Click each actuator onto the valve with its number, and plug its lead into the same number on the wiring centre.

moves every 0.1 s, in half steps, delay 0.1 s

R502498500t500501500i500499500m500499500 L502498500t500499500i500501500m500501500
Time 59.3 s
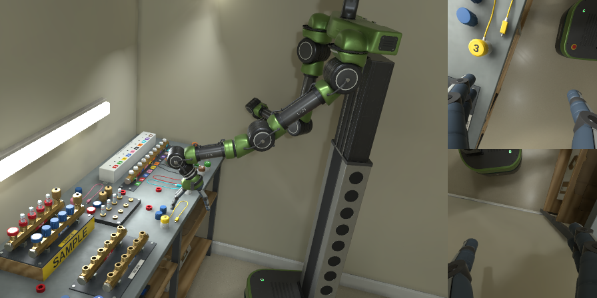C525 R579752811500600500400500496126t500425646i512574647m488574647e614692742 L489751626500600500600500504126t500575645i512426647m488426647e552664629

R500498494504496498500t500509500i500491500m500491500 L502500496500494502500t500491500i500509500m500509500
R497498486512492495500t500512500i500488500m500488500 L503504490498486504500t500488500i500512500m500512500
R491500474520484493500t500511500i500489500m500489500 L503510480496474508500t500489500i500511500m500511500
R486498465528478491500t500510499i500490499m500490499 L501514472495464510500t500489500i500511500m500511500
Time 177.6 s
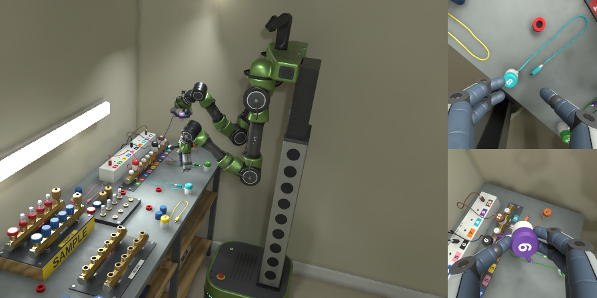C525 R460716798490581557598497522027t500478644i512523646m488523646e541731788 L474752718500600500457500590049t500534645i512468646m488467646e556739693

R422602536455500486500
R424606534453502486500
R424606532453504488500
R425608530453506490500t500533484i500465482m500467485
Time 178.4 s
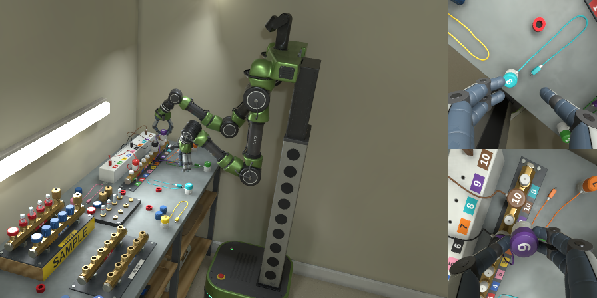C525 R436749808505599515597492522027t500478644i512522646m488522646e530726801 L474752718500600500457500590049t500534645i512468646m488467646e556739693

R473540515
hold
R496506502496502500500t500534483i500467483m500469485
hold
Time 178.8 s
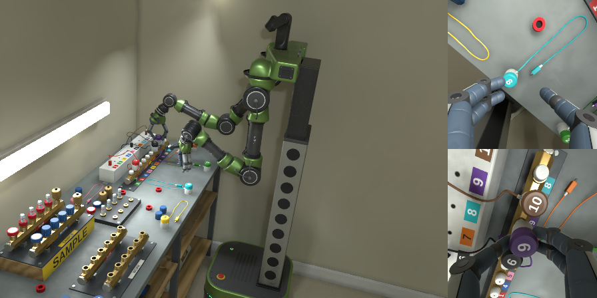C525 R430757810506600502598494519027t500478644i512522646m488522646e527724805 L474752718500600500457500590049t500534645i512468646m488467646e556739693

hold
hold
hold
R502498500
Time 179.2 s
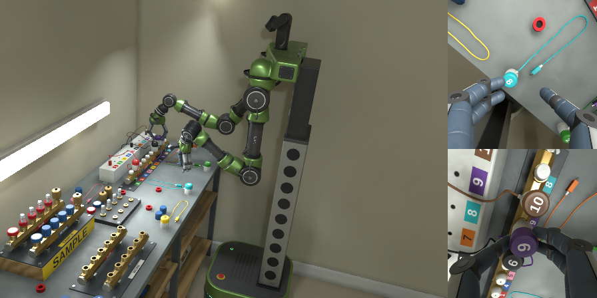C525 R430757810507600501598493519027t500478644i512522646m488522646e527724805 L474752718500600500457500590049t500534645i512468646m488467646e556739693

hold
hold
hold
hold
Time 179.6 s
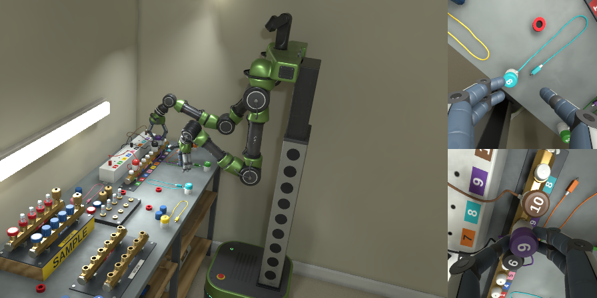C525 R430757810506600501598493519027t500478644i512522646m488522646e527724805 L474752718500600500457500590049t500534645i512468646m488467646e556739693

hold
hold
hold
hold
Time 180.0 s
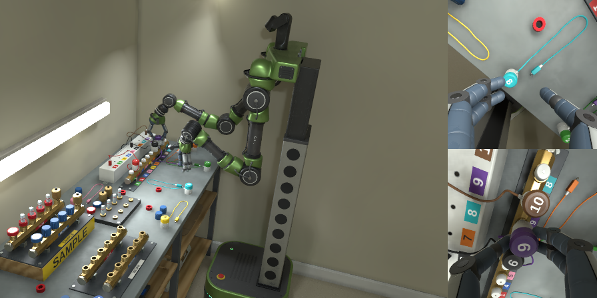C525 R430757810506600501598493519027t500478644i512522646m488522646e527724805 L474752718500600500457500590049t500534645i512468646m488467646e556739693

hold
hold
hold
hold
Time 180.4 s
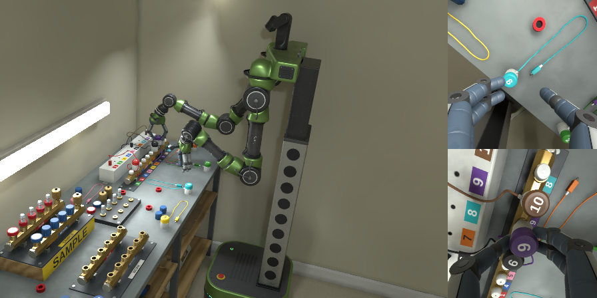C525 R430757810506600501598493519027t500478644i512522646m488522646e527724805 L474752718500600500457500590049t500534645i512468646m488467646e556739693

hold
hold
hold
hold
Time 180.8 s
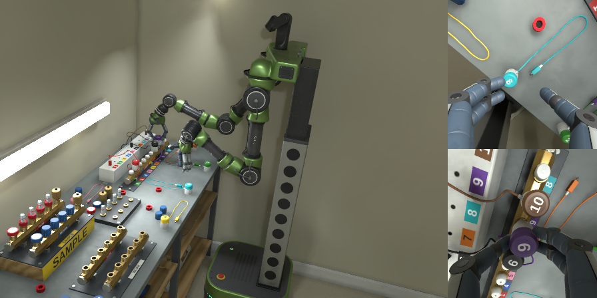C525 R430757810506600501598493519027t500478644i512522646m488522646e527724805 L474752718500600500457500590049t500534645i512468646m488467646e556739693

hold
hold
hold
hold
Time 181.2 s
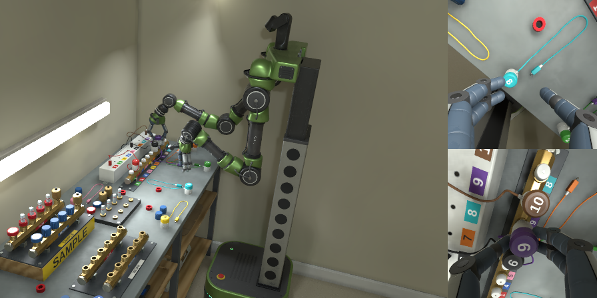C525 R430757810506600501598493519027t500478644i512522646m488522646e527724805 L474752718500600500457500590049t500534645i512468646m488467646e556739693

hold
hold
R504502502500500506500
R504506502499500510500
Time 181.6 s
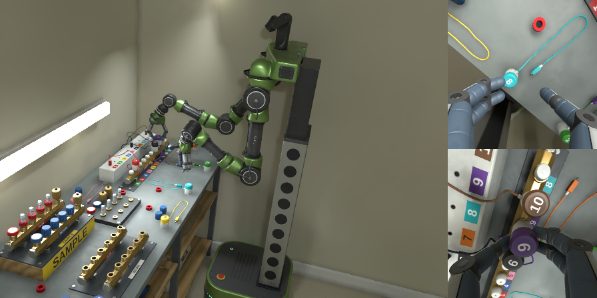C525 R430757810506600501598493519027t500478644i512522646m488522646e527724805 L474752718500600500457500590049t500534645i512468646m488467646e556739693

R504514502
R504524500
R502532500
R502540500
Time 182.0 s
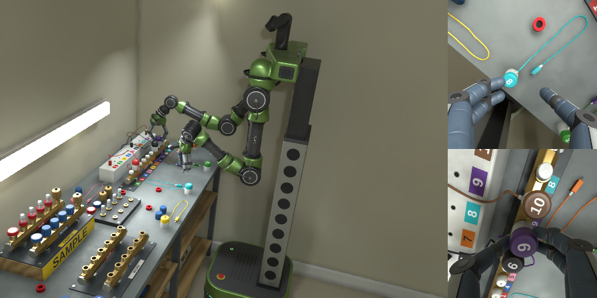C525 R430759810502600500598498519027t500478644i512522646m488522646e529726805 L474752718500600500457500590049t500534645i512468646m488467646e556739693

R502544500
R502542500
R504540498
Rt500537478i500469487m500470488
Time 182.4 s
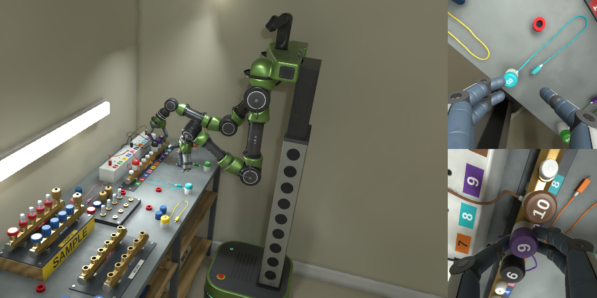C525 R430763811501600501598499519027t500478644i512522645m488522645e530726805 L474752718500600500457500590049t500534645i512468646m488467646e556739693

hold
R504534498
R504524498
R504510498t500535481
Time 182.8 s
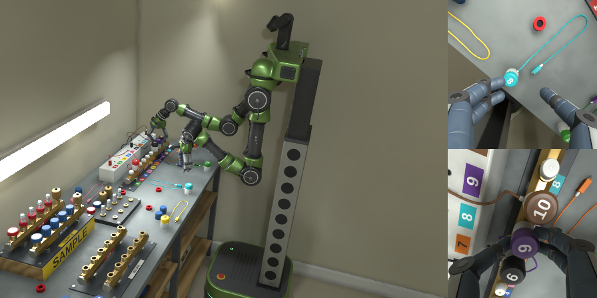C525 R430763811501600501598499519027t500479643i512523645m488523645e530726805 L474752717500600500457500590049t500534645i512468646m488467646e556739693

R504500498
R504494498
R504492498
hold
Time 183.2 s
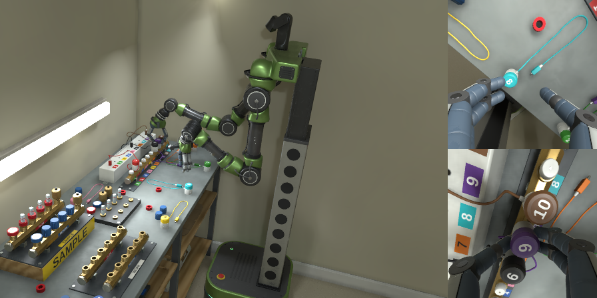C525 R430763811503600501598497519027t500479643i512523645m488524645e529726805 L474752718500600500457500590049t500534645i512468646m488467646e556739693

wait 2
R504494498
hold
Rt500529486i500476491m500477491
R502496498t500510497i500491498m500492498
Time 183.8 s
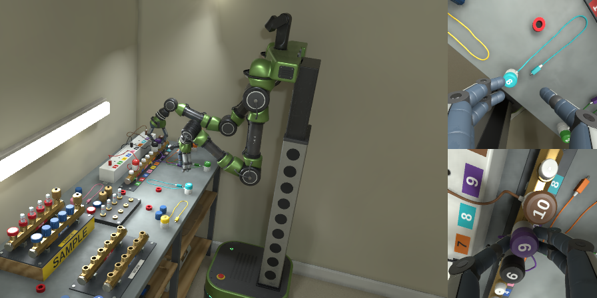C525 R430763811503600500598497519028t500478644i512523646m488523645e530726805 L474752718500600500457500590049t500534645i512468646m488467646e556739693

R500498500t500499500i500501500m500501500
R500500500t500498500i500502500m500502500
Rt500498500i500503500m500503500
Rt500497500i500504500m500504500
Rt500494500i500506500m500506500
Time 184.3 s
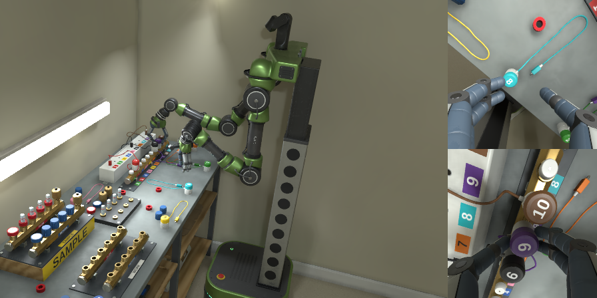C525 R430763811502600500598498519033t500475644i512526646m488526646e530726805 L474752718500600500457500590049t500534645i512468646m488467646e556739693

Rt500494501
Rt500495501
Rm500501500
Rm500500501
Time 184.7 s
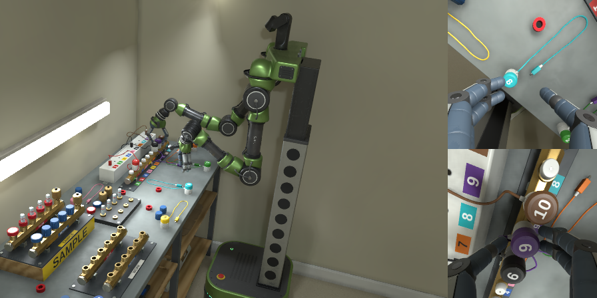C525 R430763811502600500598498519046t500469645i512531646m488531646e530726805 L474752718500600500457500590049t500534645i512468646m488467646e556739693

R502494500
R502476500
R504454498
R507436488500498500500
R515428473498496502500t500503501i500496501m500496500
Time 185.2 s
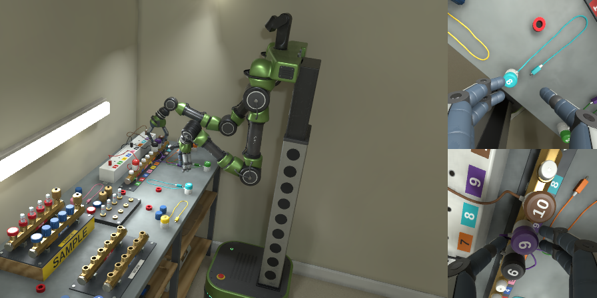C525 R430761811502600500598498519046t500468645i512532646m488531647e529726805 L474752718500600500457500590049t500534645i512468646m488467646e556739693

R534424460496492504500t500511501i500489501m500488500
R556428453492490506500t500512500i500489500m500488500
R579454446488484509500t500505499i500496499m500496499
R593486439485478511500t500517494i500486496m500486496
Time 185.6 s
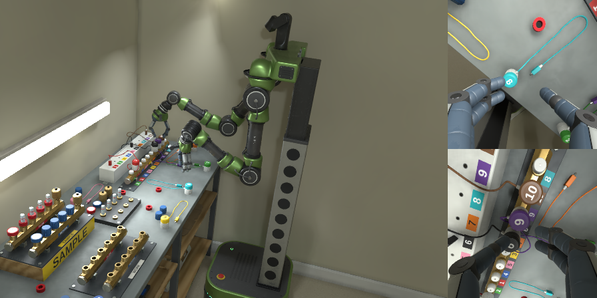C525 R433750806500600499598500522030t500476646i512524647m488523647e530726804 L474752718500600500457500590049t500534645i512468646m488467646e556739693

R597524433478470509500t500504499i500497499m500496499
R591548433474462505500t500515495i500488497m500488497
R575562440474458495500t500494503i500502502m500503502
R561564449475458485500m500504502
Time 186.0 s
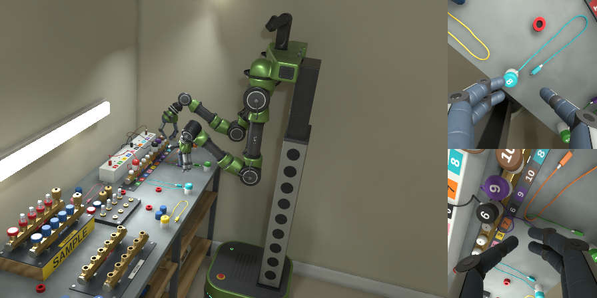C525 R447750796496599489594508535012t500486643i512516645m488515645e544733803 L474752718500600500457500590049t500534645i512468646m488467646e556739693

R548560459479462475500
R538556468480464467500
R531550474484468463500
R527544479486470459500
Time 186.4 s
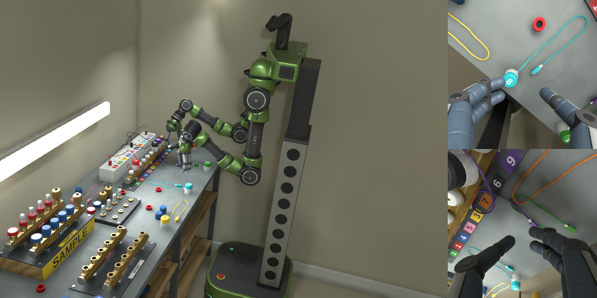C525 R456760788510597478585504553020t500481646i512518647m488518647e547734803 L474752718500600500457500590049t500534645i512468646m488467646e556739693

R525540483488474457500
R523538487488476455500
R521536489490478454500
R520534491490480454500
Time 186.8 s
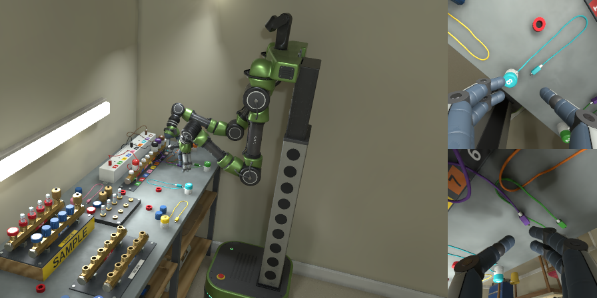C525 R460767785535590474575490565020t500480646i512518647m488518647e539731804 L474752718500600500457500590049t500534645i512468646m488467646e556739693

R516528493492482460500
R514522495492486468500
R510514497495492480500
hold
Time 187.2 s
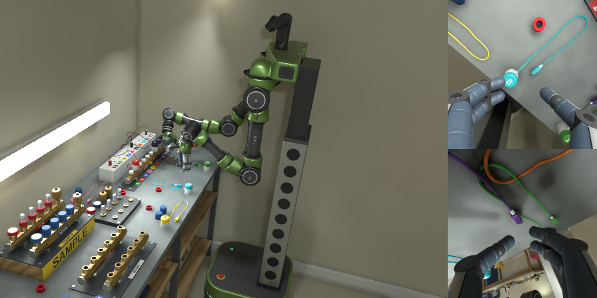C525 R463771784556579475564477573020t500480646i512518647m488518647e529726804 L474752718500600500457500590049t500534645i512468646m488467646e556739693

hold
hold
hold
hold
R502516496498500494500
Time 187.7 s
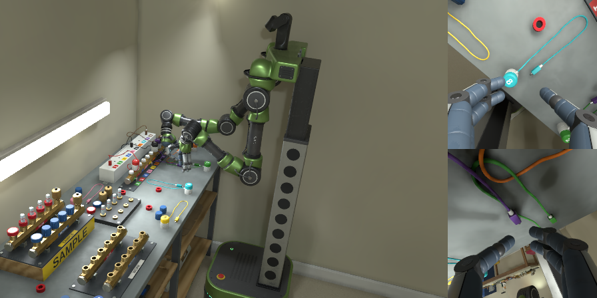C525 R464772784560576475562475574020t500480646i512518647m488518647e528725804 L474752718500600500457500590049t500534645i512468646m488467646e556739693

R502534494495502490500
R502546494495502490500
R502550496496502492500
R500544498
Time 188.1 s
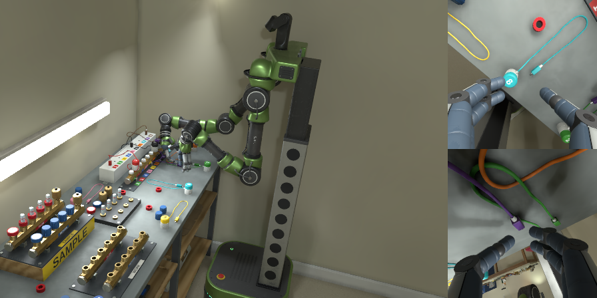C525 R464777783563572473561474575020t500480646i512518647m488518647e526723804 L474752718500600500457500590049t500534645i512468646m488467646e556739693

R502536500
R502524500
hold
hold
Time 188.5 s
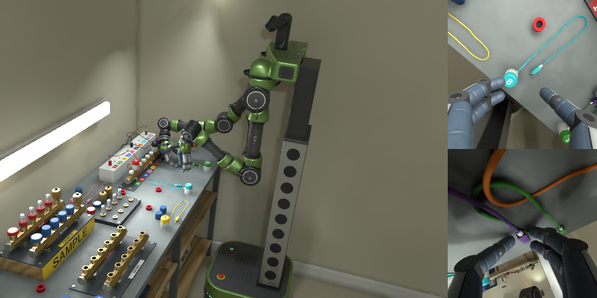C525 R464782783564571472561474575020t500481645i512518647m488518647e524722805 L474752718500600500457500590049t500534645i512468646m488467646e556739693

Rt500504500i500496500m500496500
Ri500495500m500495500
Rt500504501i500495500m500495500
Rt500503501i500495500m500495500
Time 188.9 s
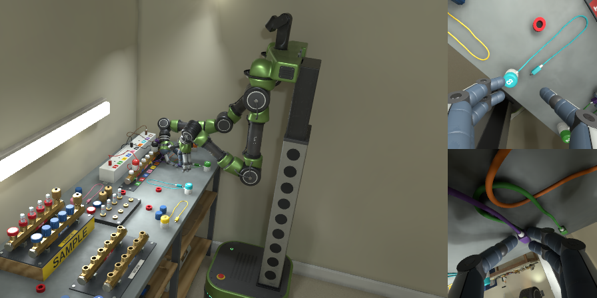C525 R464783783564571472561474575013t500485645i512515647m488515647e523722805 L474752717500600500457500590049t500534645i512468646m488467646e556739693

Rt500504501i500494500m500495500
Rt500505500m500494500
Rt500501499i500498499m500499499
Rt500515492i500487494m500488494
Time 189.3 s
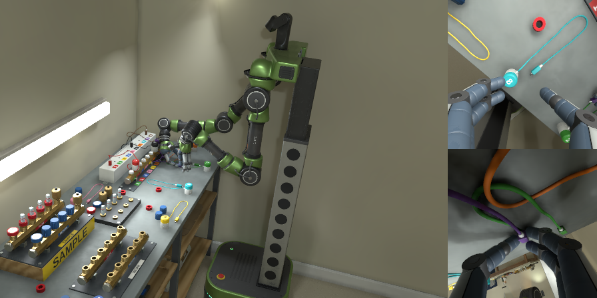C525 R464783783564571472561474574007t500488646i512513648m488511648e523722805 L474752718500600500457500590049t500534645i512468646m488467646e556739693

Rt500528482i500476487m500477487
Rt500536474i500467481m500469482
Rt500533477
Rt500530480i500465480m500469481
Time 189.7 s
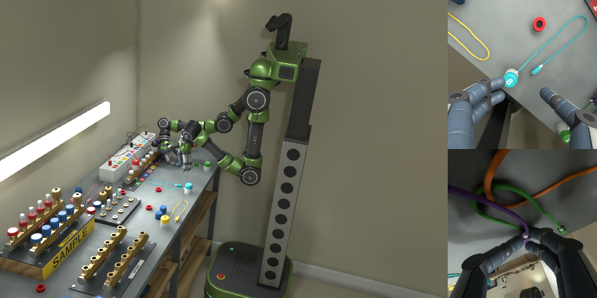C525 R464783783564571472561474574002t500493642i512514647m488511647e523722805 L474752718500600500457500590049t500534645i512468646m488467646e556739693

Rt500529481
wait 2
R504482502500498502500
R504464502500498508500
R500442502501494520500t500526484i500466480m500470482
R498428504504492532500t500522489i500469484m500474485
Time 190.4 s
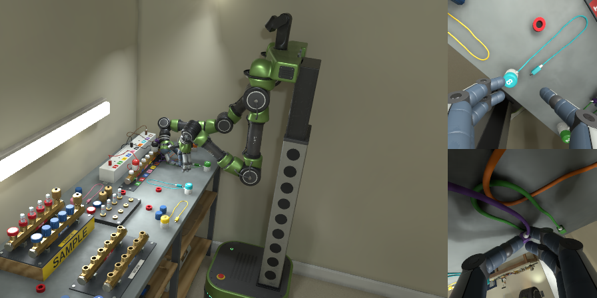C525 R464781783564572473561474575002t500493642i512514647m488511647e524723805 L474752718500600500457500590049t500534645i512468646m488467646e556739693

R494420508504488540500t500518491i500472485m500476487
R491414513506488546500
R485414517507486548500t500523488i500469483m500473485
R483412521509486548500t500526485i500467481m500471483
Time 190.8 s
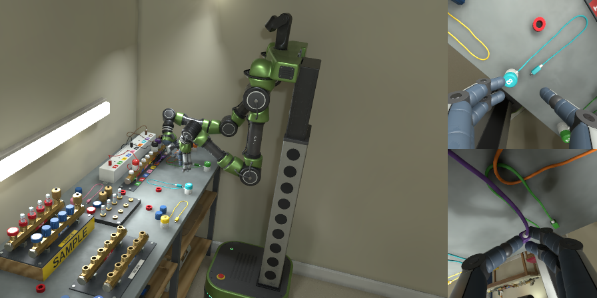C525 R462770784550583477561484577002t500493642i512514647m488511647e531727804 L474752718500600500457500590049t500534645i512468646m488467646e556739693

R479414523511488548500t500522488i500469483m500473485
R477412525511488550500t500518491i500472485m500476486
R475412527513488549500
R474412529513488547500
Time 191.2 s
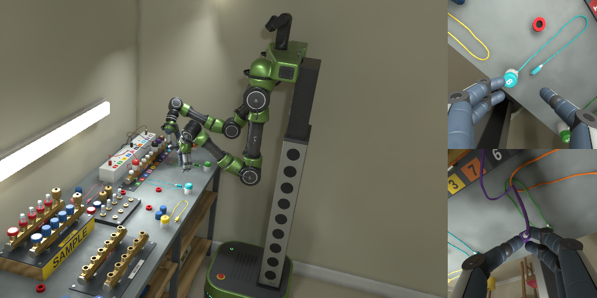C525 R458757788528595484558496581002t500493642i512514647m488510647e535729804 L474752718500600500457500590049t500534645i512468646m488467646e556739693

R470412530515488547500
R468412532517488547500
R464410534517488547500
R460410538519488547500
